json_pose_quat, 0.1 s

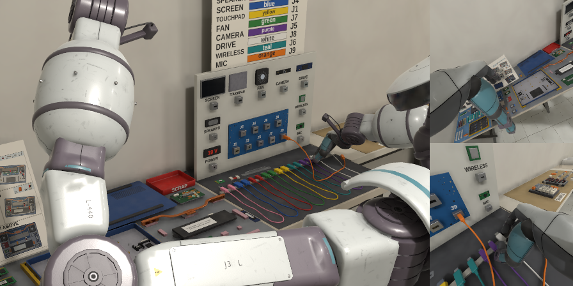R 945 -595 12, 47 32 -82, 51 -86 -4, 13, tips 24 35 133, 26 82 135, 9 54 93. L 609 460 482, 0 0 -100, -100 0 0, 119, tips 21 14 152, 30 -130 154, 6 -130 154. Base. Camera -397 959 887, 72 -58 -38, -63 -78 1
{"right": {"position": [0.945, -0.595, 0.012], "rotation": [0.097, -0.921, -0.249, -0.284], "gripper": 0.013, "thumb": [0.024, 0.035, 0.133], "index": [0.026, 0.082, 0.135], "middle": [0.009, 0.054, 0.093]}, "left": {"position": [0.609, 0.460, 0.482], "rotation": [0.000, -0.707, 0.707, 0.000], "gripper": 0.119, "thumb": [0.021, 0.014, 0.152], "index": [0.030, -0.130, 0.154], "middle": [0.006, -0.130, 0.154]}, "base": [0.000, 0.000, 0.000]}

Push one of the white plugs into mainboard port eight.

{"right": {"position": [0.947, -0.601, 0.011], "rotation": [0.097, -0.921, -0.248, -0.285]}, "left": {"position": [0.609, 0.461, 0.482]}}
